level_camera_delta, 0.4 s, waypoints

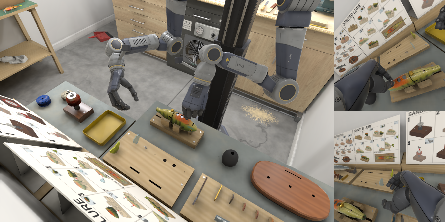R -133 583 561, 62 67 -41, -55 0 -84, 38, tips 15 20 124, 21 73 125, 4 73 125, -13 74 121, -28 76 110. L 90 586 495, 0 100 0, 43 0 90, 0, tips 15 -43 124, 16 -53 126, 7 -44 65, -10 -41 58, -22 -40 53. Base. Camera 1569, 1 75 66, 100 -2 0

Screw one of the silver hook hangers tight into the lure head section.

R500500500500500500501t500500500m500500500r500499500l500500500 L500500501t501493498i501506497m500500500r500500500l500500500 B500500500
